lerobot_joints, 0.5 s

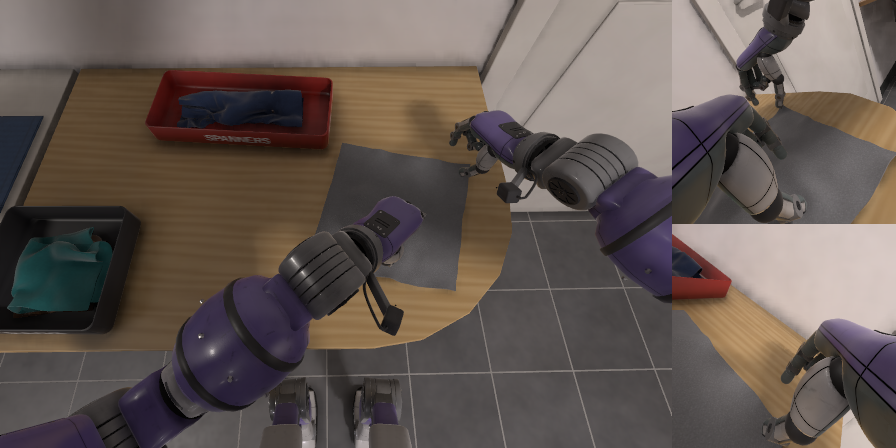R joints 32 55 -30 110 32 -33 30, 498 -222 49, 23 18 -96, 93 26 27, 26, tips 15 18 125, 15 75 125, 6 44 75, -10 40 66. L joints 24 13 -51 122 -3 -59 21, 334 -108 46, 12 -26 -96, -78 57 -26, 27, tips 15 -18 124, 15 -75 125, 6 -43 75, -10 -40 66. Torso joints 428. Base. Head 0 66. Camera 147 0 536, 41 0 -91, 0 -100 0
{"right_j1.pos": 32.5, "right_j2.pos": 54.6, "right_j3.pos": -30.1, "right_j4.pos": 110.2, "right_j5.pos": 31.7, "right_j6.pos": -33.4, "right_j7.pos": 29.7, "right_grip.pos": 27, "right_thumb_x.pos": 14.9, "right_thumb_y.pos": 18.3, "right_thumb_z.pos": 124.7, "right_index_x.pos": 15.3, "right_index_y.pos": 75.0, "right_index_z.pos": 125.3, "right_middle_x.pos": 6.2, "right_middle_y.pos": 43.5, "right_middle_z.pos": 74.7, "right_ring_x.pos": -10.0, "right_ring_y.pos": 40.1, "right_ring_z.pos": 65.7, "left_j1.pos": 23.6, "left_j2.pos": 12.7, "left_j3.pos": -50.9, "left_j4.pos": 122.0, "left_j5.pos": -2.8, "left_j6.pos": -58.5, "left_j7.pos": 20.6, "left_grip.pos": 28, "left_thumb_x.pos": 14.8, "left_thumb_y.pos": -17.5, "left_thumb_z.pos": 124.3, "left_index_x.pos": 15.4, "left_index_y.pos": -75.4, "left_index_z.pos": 125.0, "left_middle_x.pos": 6.2, "left_middle_y.pos": -43.4, "left_middle_z.pos": 74.5, "left_ring_x.pos": -9.8, "left_ring_y.pos": -39.9, "left_ring_z.pos": 65.9, "t1.pos": 427.6, "forward.pos": 0.0, "left.pos": 0.0, "turn_left.pos": 0.0, "pan.pos": 0.0, "tilt.pos": 66.0}

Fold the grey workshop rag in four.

{"right_j1.pos": 22.8, "right_j2.pos": 49.7, "right_j3.pos": -22.2, "right_j4.pos": 123.1, "right_j5.pos": 19.3, "right_j6.pos": -54.9, "right_j7.pos": 46.9, "right_grip.pos": 27, "right_thumb_x.pos": 15.1, "right_thumb_y.pos": 18.2, "right_thumb_z.pos": 124.3, "right_index_x.pos": 15.2, "right_index_y.pos": 74.5, "right_index_z.pos": 125.0, "right_middle_x.pos": 6.2, "right_middle_y.pos": 42.9, "right_middle_z.pos": 74.3, "right_ring_x.pos": -10.0, "right_ring_y.pos": 40.1, "right_ring_z.pos": 65.6, "left_j1.pos": 27.7, "left_j2.pos": 11.9, "left_j3.pos": -41.7, "left_j4.pos": 121.3, "left_j5.pos": 1.2, "left_j6.pos": -69.9, "left_j7.pos": 25.5, "left_grip.pos": 27, "left_thumb_x.pos": 14.6, "left_thumb_y.pos": -18.2, "left_thumb_z.pos": 124.3, "left_index_x.pos": 15.4, "left_index_y.pos": -75.5, "left_index_z.pos": 125.0, "left_middle_x.pos": 5.7, "left_middle_y.pos": -44.0, "left_middle_z.pos": 74.3, "left_ring_x.pos": -9.9, "left_ring_y.pos": -40.2, "left_ring_z.pos": 65.6, "t1.pos": 427.4, "forward.pos": 0.1, "left.pos": 0.0, "turn_left.pos": 0.0, "pan.pos": 0.0, "tilt.pos": 65.9}
